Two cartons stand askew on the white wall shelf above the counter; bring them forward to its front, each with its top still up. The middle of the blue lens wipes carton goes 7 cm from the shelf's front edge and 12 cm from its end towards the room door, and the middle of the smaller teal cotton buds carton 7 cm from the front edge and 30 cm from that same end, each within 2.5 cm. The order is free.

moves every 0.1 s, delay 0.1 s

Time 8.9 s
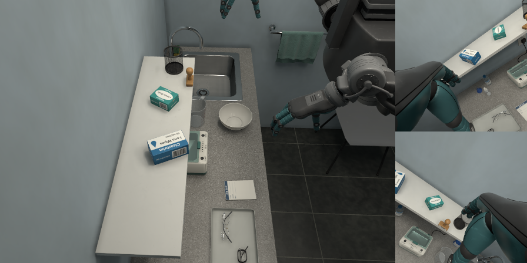C550 R525637492500600500400500501096t515488623i521606624m504606625r487607622e578606578 L558660387499600499600501498096t515512623i521394624m504394625r487393622e662646360

hold
B504500504
B513500513
B526500526
B539499538
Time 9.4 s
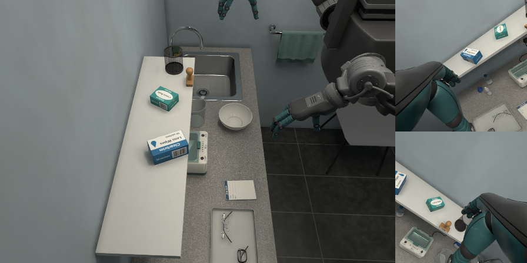C550 R522637489500600500400500499096t515488623i521606624m504606625r487607622e575606577 L557660385499600499600501500096t515512623i521394624m504394625r487393622e662646360

B550497549
B559496557
B564493562
B565490563
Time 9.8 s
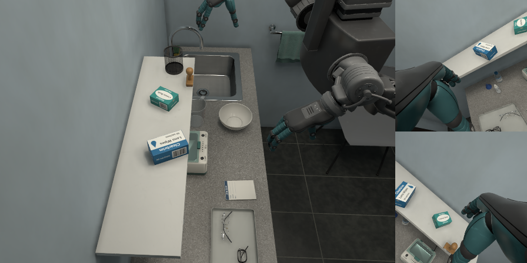C550 R502637473500600500401500484096t515488623i521606624m504606625r487607622e545606568 L553660375499600499599501515096t515512623i521394624m504394625r487393622e661646365

B562487562
B557485558
B549485550
B538487540
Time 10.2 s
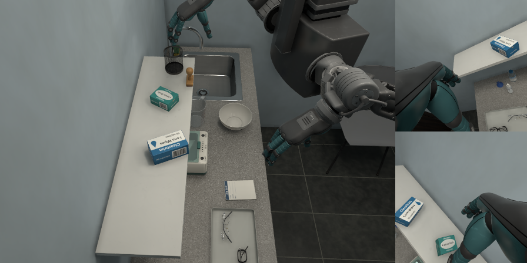C550 R482637454500600500406500467096t515488623i521606624m504606625r487607622e506606554 L548660366499600499595501532096t515512623i521394624m504394625r487393622e656646375

B526490529
B514494516
hold
hold
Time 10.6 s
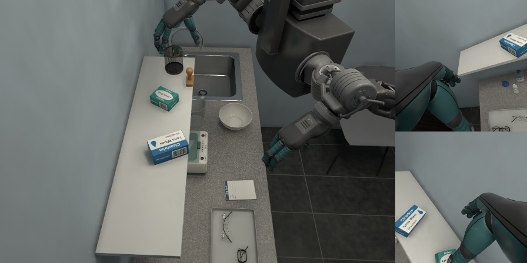C550 R474637446500600500408500460096t515488623i521606624m504606625r487607622e488606546 L547660364499600499592501539096t515512623i521394624m504394625r487393622e654646382

hold
hold
hold
R498505502501498501500 L492502505499504501500
R495511505502496502500 L482505510497509501500
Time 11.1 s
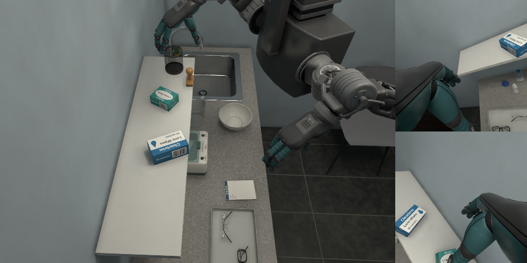C550 R475637447500600500408500461096t515488623i521606624m504606625r487607622e488606546 L548660364500600499592501539096t515512623i521394624m504394625r487393622e654646382

R492517508503495503500 L474508514495514501500
R491520509504494503500 L469509516495516502500
R491522510505493503500 L466509518495517503500
R491522509505493504500 L465509518494518503500
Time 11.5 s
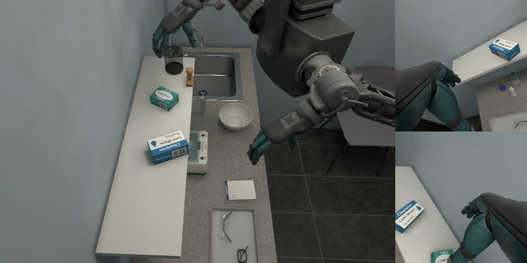C550 R472644449496600504411498454096t515488623i521606624m504606625r487607622e485608549 L538662369497600494597504522096t515512623i521394624m504394625r487393622e647648375

R492523509504493504500 L466510518494518502500
R492523508504493504500 L467510518495517502500
R492523508504493504500 L467510518495517503500
R492523508505493503500 L466511518494518503500
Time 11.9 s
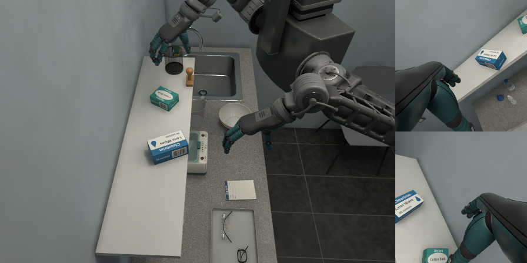C550 R468653453490599509417497445096t515488623i521606624m504606625r487607622e482612553 L523666376492599487600508496096t515512623i521394624m504394625r487393622e634652365

R492524509505494503500 L466512518494518503500
R493523508504494504500e497506508 L467511517494518503500
R493523507504493504500e497505508 L467511517494517502500
R493523507504493504500 L467513517495517502500
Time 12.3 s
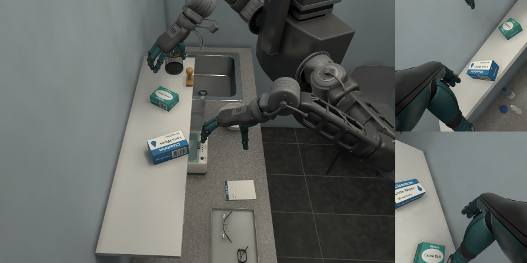C550 R465663457484598514422496437096t515488623i521606624m504606625r487607622e480616557 L508671383484597482595510470096t515512623i521394624m504394625r487393622e618661357

R493524507504493503500 L467513517495517503500
R494525507504493503500 L468513517494518503500
R493525507505493504500 L467513517494518503500
R494524507505493504500 L467515517494517502500
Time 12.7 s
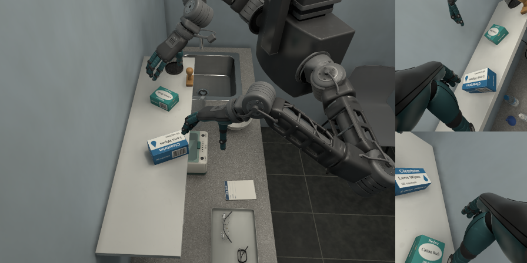C550 R462673460477596518430497429096t515488623i521606624m504606625r487607622e478619559 L494676390476595479584510446096t515512623i521394624m504394625r487393622e600670354

R494524507504493504500 L468516517495517502500e466514503
R494524507504493504500 L469516516495518503500
R495525506504493503500 L470518515494518503500
R494525506504494503500 L470519515494517503500
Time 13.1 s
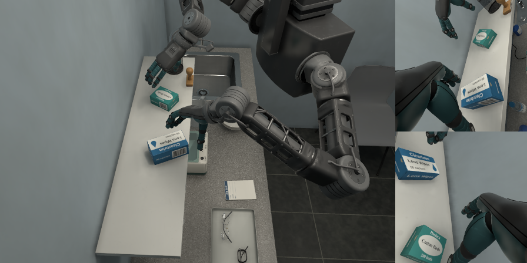C550 R459683463469593522438497422096t515488623i521606624m504606625r487607622e476623561 L480683397467592479567507426096t515512623i521394624m504394625r487393622e585676355

R495523505504494504500 L473520514495516502500
R496521505504494504500 L476519512495515502500
R497517504503495503500e499503500 L482517510496512502500
R497513503502497502500 L487513507497508502500
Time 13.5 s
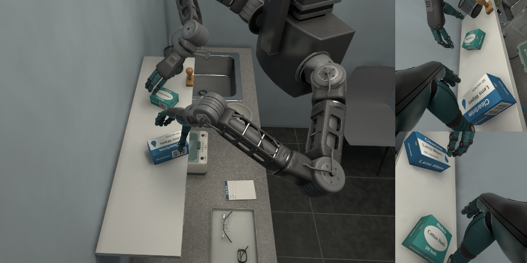C550 R457693465462589524445499416096t515488623i521606624m504606625r487607622e474626562 L468691402460589480547502412096t515512623i521394624m504394625r487393622e573682359

R499507501501498501500 L493508503499505501500
hold
L500500500500500500500
hold
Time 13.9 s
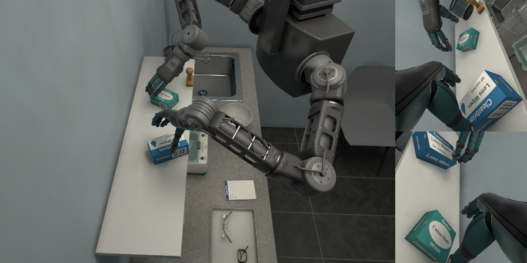C550 R456697466460588524448500415096t515488623i521606624m504606625r487607622e474627562 L464694404457588482539500408096t515512623i521394624m504394625r487393622e570684360

hold
R502511500t500505501i500495501m500495500r500495500 L501509501t500496501i500505501m500505500r500505500
R505523500 L502520501
R505533501t500505501i500495501m500495500r500495500 L503528501500501500500t500496501i500505501m500505500r500505500
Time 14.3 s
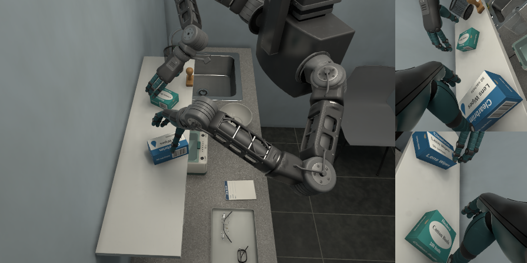C550 R456698466460588524448500415096t515489623i521604625m504605625r487605622e474627562 L464695405457588481540500408096t515511623i521396625m504395625r487394622e570684360

R502534500t500504501m500499500r500497500 L502527500t500496501m500501500r500503500
R500526500t500509502i500495501m500498500 L501520500t500490502i500505501m500501500
R499516500t500503501i500499500m500499500 L500512500t500496501i500502500m500501500
R499506500t500506501i500497501m500498500 Lt500492501i500504501m500503500
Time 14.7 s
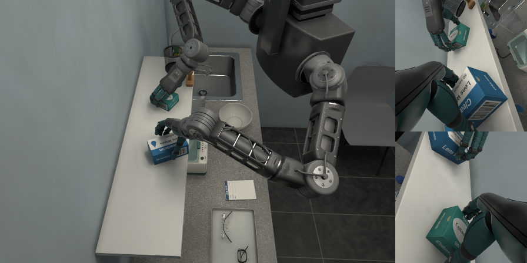C550 R458711466460588525448500415088t515496625i521598626m504601625r488600622e471633558 L465706405457588482539500408089t515504625i521402626m504399625r488400622e573688360

R500502500t500509501i500495501m500497500 L500502501t500488501i500506501m500505500
Ri500495501 Lt500502500i500499500m500501500
Rm500498500 Lt500509498i500496499
Rt500495498i500501498m500494500r500494500 Li500500499m500506500r500506500
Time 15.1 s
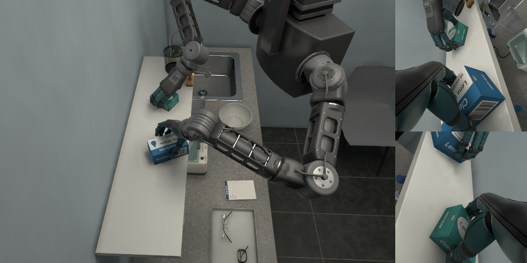C550 R457712466460588524448500415075t515506626i521593627m504598625r488600622e470634558 L465707405457588482539500408075t515495626i521407627m504403625r488400622e573688360

R500501500t500488498i500495498m500488500r500488500 L500501500t500506498i500509499m500512500r500512500
R500503500i500494499m500488500r500488500 L500503500i500510499m500512500r500512500
Ri500489500m500489500r500488500 Lt500502500i500510500m500511500r500512500
Rt500507500i500499500m500501500r500496500 Lt500495501i500499500m500501500r500505500
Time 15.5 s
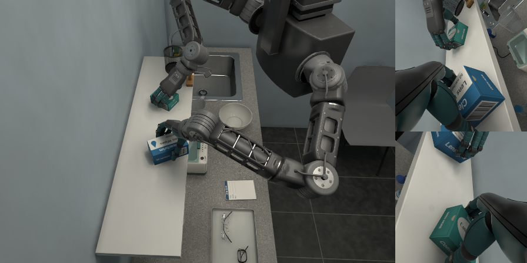C550 R458713466460588524448500415076t515497625i521589625m504587625r488589622e470634558 L465708405457588482539500408079t515506624i521412625m504412625r488411622e573688360

Rt500516501i500497500m500501500r500498500 Lt500488502i500501501m500499500
Rt500522500i500495500m500500499 Lt500481501i500504500m500501499r500501500
Rr500497500 L500498500t501481500i500509499m500504499
Rt500515499i500490499m500495499 L500495499r500503500
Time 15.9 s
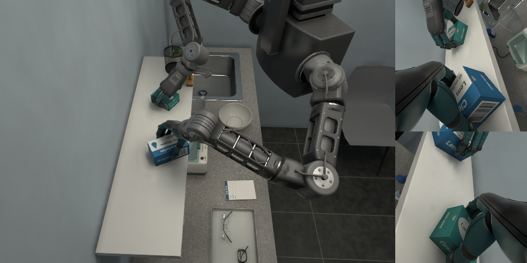C550 R458713466460588524448500415066t515505625i521586625m504586625r488585622e470634558 L465708405457588482539500408068t515497626i521414626m504415625r488416622e574688360

R500498500i500489499m500493499 L499488498t500486500i500509500m500506500r500504500
R500495500t500515499 L499484496t499485500i500510500m500507500
R500489498m500495500r500496500 L499484494
R500485496m500496500 L500487492t499484499
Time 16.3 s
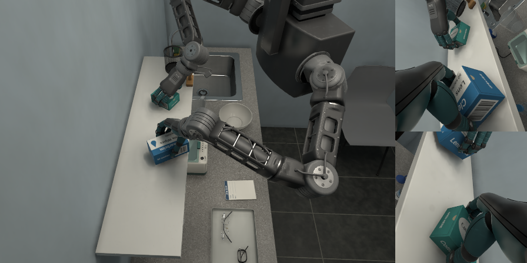C550 R458712466460588524448500415065t515505625i521584625m504584625r488584622e470634558 L465704404457588482539500408065t516496625i521416626m504416625r487417622e573687360

R500484493 L500492493
R501487492 L500497497
R501492494
hold
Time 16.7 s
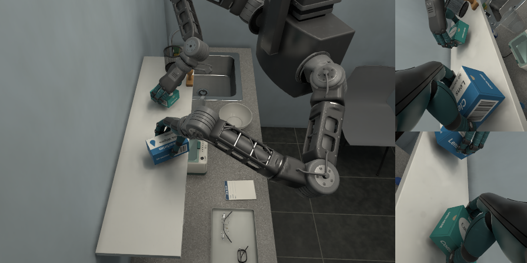C550 R458706464460588524448500415065t516505625i521584625m504584625r487583622e471631557 L465700402457588482539500408064t516496625i521416626m504417625r487417622e573686360

hold
hold
R501499486500497500500 L499499489500502500500e503496498
R503498471500493499500 L499498477500506500500
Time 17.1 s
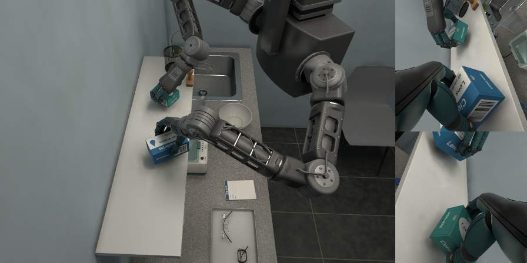C550 R458706463460588524448500414065t516505625i521584625m504584625r487583622e471631557 L465700402457588482539500408064t516496625i521416626m504417625r487417622e573686360

R505498456500490499500 L499496464500509500500
R506498449500488500500 L499497459500510500500
R506498444500487500500e502502458 L498498455500510500500
R506499444500487500500e504503459 L498499455500511500500
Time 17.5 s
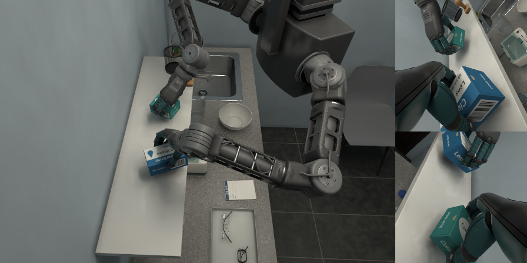C550 R460705444457588519462501408065t516505625i521584625m504584625r487583622e471631544 L465700387455588488527500404064t516496625i521416626m504417625r487417622e574684359

R506499444499486500500e504507460 L497499455500511500500
R506501444499486500500 L497500455500511500500
R506501444499487500500 L498501455499511500500
R506503444499487500500t499517500 L498503455499511500500t498484500m500505499r501503499
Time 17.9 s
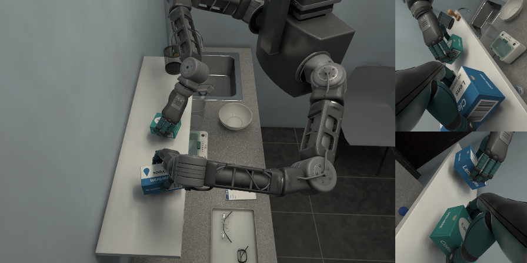C550 R462705420455589510480501402065t516505625i521584625m504584625r487583622e473634527 L464700368453588496510501401064t516496625i521416626m504417625r487417622e570683360

R505504444499486500500 L498505455499511500500
R505506445499487500500e511526461 L498509458499511500500
R505512454499490500500e508535467 L499513468499508500500
R503518466500493500500e505541476 L499516480499504500500
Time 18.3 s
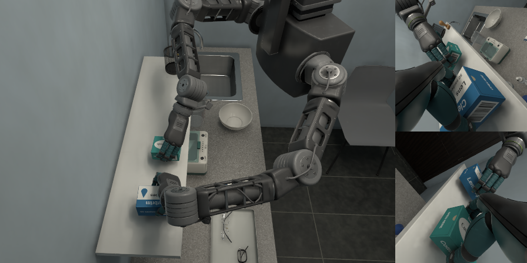C550 R465707397454589501498500400065t515505625i521584625m504584625r487584622e478642510 L463703351453588503494501400064t515496625i521417626m504417625r488417621e559678363

R500518482e502533487 L499515491
R500514493e500521495 L499511496
R499506499499500501500e499508499 L500505499
hold
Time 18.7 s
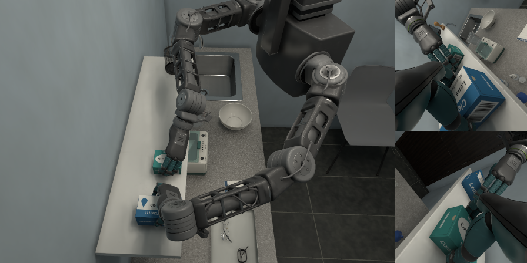C550 R466713390454589499502501400065t515505625i521584625m504584625r487583622e479655503 L463708347453588504492500400064t515496625i521417626m504417625r488417621e555677365

Lt500483499r500503500
L500500500
Rt499513500i500494500m500497500 Lt500487500i499506499m500504499r500502500
R500500500t500504500i500498500m500499500r500499500 L500499500t500496501i500502500m500501500r500501500
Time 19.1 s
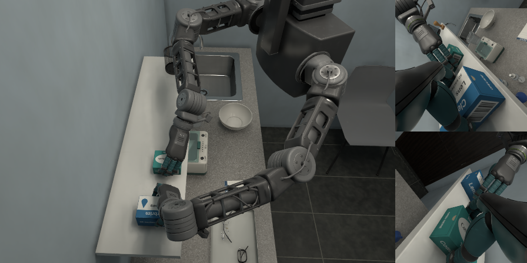C550 R466713390453588499503500400065t515505625i521584625m504584625r487583622e479655503 L463708347453588504492500400064t515496624i521417626m504417625r488417621e555678365

R500498500t500499500i500501500m500501500r500501500e499505501 L500497500t500501500i500499500m500499500r500499500
R500494500t500497500i500503500m500503500r500503500e498508503 L500493500t500503500i500497500m500497500r500497500
R499489500t500496500i500505500m500505500r500505500e499504501 L500488500t500504500i500495500m500495500r500495500
R500480500t500488499i500520499m500519500r500520500 L500479500t500512499i500479498m500480500r500483500
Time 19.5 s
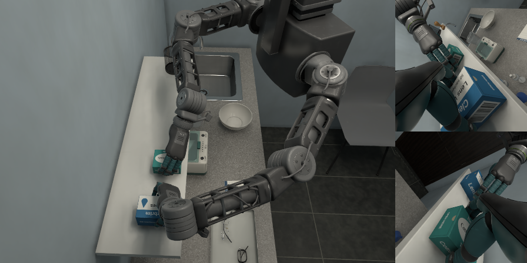C550 R466712390453588499502500400070t515502625i521586625m504586625r487585622e479657503 L463707347453588504492500400070t515499625i521414625m504415625r488415621e555677365

R501470501t500487498i500517499 L500470499t500513498i500482499r500481500e497483499
R504458502t500492499i500510499 L503459498t500507499i500489499
R509452504i500502500 L509452494
R521455509 L520455489
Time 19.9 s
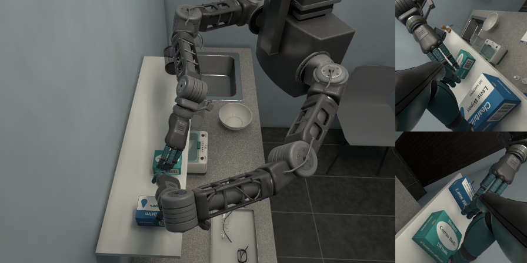C550 R466700390453588499502500400096t515489623i521604624m504604625r487604622e479652504 L464695347453588503492500400096t515511623i521395624m504396625r488397622e554671364

R531463514 L529462484
R533475515e501477509 L531476483
R527486512 L525485486
R515494507 L514494492
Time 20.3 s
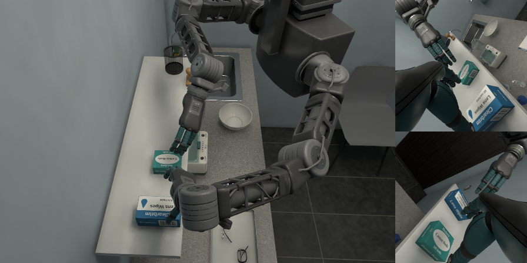C550 R478684396453588499503500400096t515489623i521605625m504604625r487605622e479642508 L476679340453588503492500400096t515511623i521396625m504395625r488395621e559666361

L505498498
hold
L500500500
R500500500
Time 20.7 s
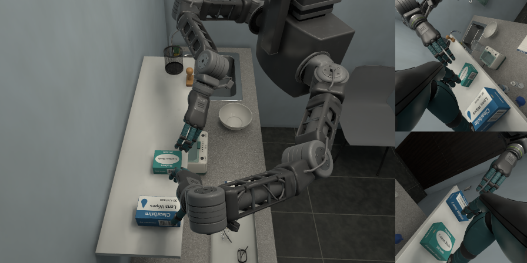C550 R481683397453588499502500400096t515489623i521604625m504604625r487605622e479639509 L478678339453588504492500400096t515511623i521396625m504395625r488395621e562665360

hold
hold
hold
hold
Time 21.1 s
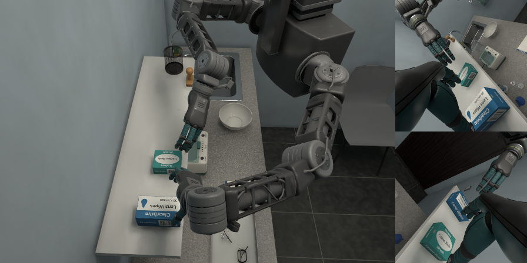C550 R481683397453588499502500400096t515489623i521604625m504604625r487605622e479639509 L478678339453588504492500400096t515511623i521396625m504395625r488395621e562665360

hold
hold
hold
hold
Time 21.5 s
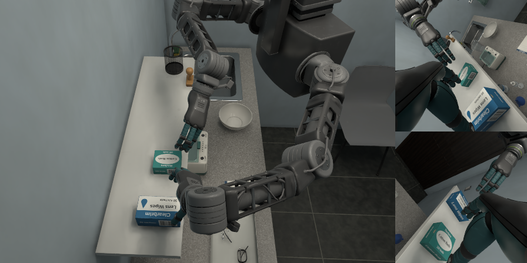C550 R481683397453588499502500400096t515489623i521604625m504604625r487605622e479639509 L478678339453588504492500400096t515511623i521396625m504395625r488395621e562665360

done
